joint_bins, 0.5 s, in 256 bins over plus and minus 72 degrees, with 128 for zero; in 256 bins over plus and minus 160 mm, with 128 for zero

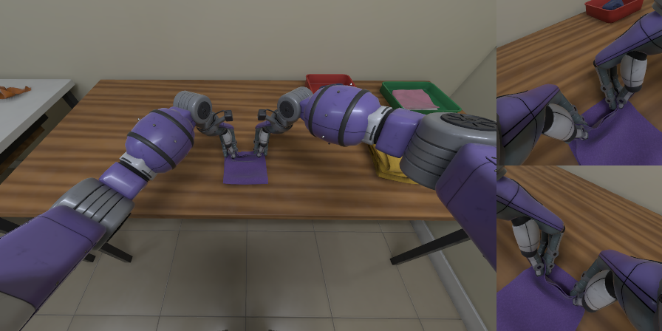R joints 100 23 -90 65 82 -51 33, 601 -33 26, -35 20 -92, 92 28 -29, 0, tips 13 43 124, 22 50 126, 3 51 127, -12 48 122. L joints 74 16 -41 70 46 -76 26, 597 51 26, -33 -24 -91, -94 19 29, 0, tips 17 -42 126, 23 -54 127, 4 -48 126, -13 -48 122. Torso joints 412. Base. Head 0 52. Camera 169 0 506, 62 0 -78, 0 -100 0

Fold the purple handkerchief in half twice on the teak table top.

128 136 122 146 102 146 146 37 126 91 143 129 154 135 128 147 132 128 138 128 119 134 127 145 116 143 128 28 124 165 142 129 104 135 126 110 132 128 120 128 128 128 128 128 128 128
